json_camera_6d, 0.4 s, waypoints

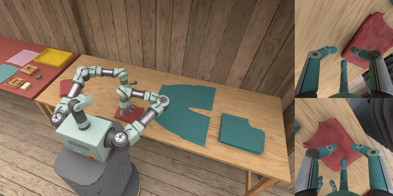R -163 111 1433, 2 66 75, -100 2 1, 43, tips 0 -30 147, 26 15 147, -26 15 147. L -168 -16 1544, 7 70 71, 73 45 -51, 41, tips 0 29 147, 25 -14 147, -25 -14 147. Base. Camera 1226, -3 -67 -74
{"right": {"position": [-0.163, 0.111, 1.433], "rotation": [0.009, 0.749, -0.663, -1.000, 0.020, 0.009], "gripper": 0.043, "thumb": [0.000, -0.030, 0.147], "index": [0.026, 0.015, 0.147], "middle": [-0.026, 0.015, 0.147]}, "left": {"position": [-0.168, -0.016, 1.544], "rotation": [0.676, -0.560, 0.479, 0.733, 0.446, -0.514], "gripper": 0.041, "thumb": [0.000, 0.029, 0.147], "index": [0.025, -0.014, 0.147], "middle": [-0.025, -0.014, 0.147]}, "base": [0.000, 0.000, 0.000]}

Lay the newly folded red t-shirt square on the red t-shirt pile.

{"right": {"position": [-0.244, 0.107, 1.465], "rotation": [0.115, 0.700, -0.704, -0.954, 0.275, 0.117], "gripper": 0.043, "thumb": [0.000, -0.029, 0.147], "index": [0.026, 0.015, 0.147], "middle": [-0.025, 0.014, 0.147]}, "left": {"position": [-0.214, 0.003, 1.559], "rotation": [0.750, -0.534, 0.390, 0.618, 0.357, -0.700], "gripper": 0.042, "thumb": [0.000, 0.029, 0.147], "index": [0.025, -0.015, 0.147], "middle": [-0.025, -0.014, 0.147]}, "base": [0.000, 0.000, -0.001]}
